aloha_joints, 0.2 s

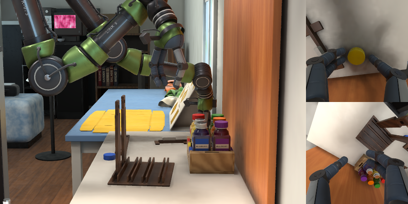R joints -9 8 126 -35 -107 -140, 488 -220 283, 0 0 -100, -64 77 0, 41, tips 0 -30 145, 12 28 147, -12 29 146. L joints 9 28 51 -35 -65 -106, 632 357 19, -2 -6 -100, 32 95 -7, 51, tips 0 35 145, 12 -34 146, -12 -34 146. Torso joints 723. Base. Camera 475 -1487 425, -2 99 -15, 100 2 0
[0.154, 0.490, 0.884, -0.617, -1.129, -1.849, 0.41, 0.000, 0.035, 0.145, 0.012, -0.034, 0.146, -0.012, -0.034, 0.146, -0.149, 0.139, 2.196, -0.606, -1.860, -2.439, 0.32, 0.000, -0.030, 0.145, 0.012, 0.028, 0.147, -0.012, 0.029, 0.146, 0.723, 0.000, 0.000, 0.000]

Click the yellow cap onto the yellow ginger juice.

[0.154, 0.490, 0.883, -0.617, -1.128, -1.849, 0.36, 0.000, 0.030, 0.145, 0.012, -0.029, 0.146, -0.012, -0.029, 0.146, -0.149, 0.139, 2.196, -0.606, -1.860, -2.439, 0.33, 0.000, -0.029, 0.145, 0.012, 0.028, 0.147, -0.012, 0.028, 0.146, 0.723, 0.000, 0.000, 0.000]
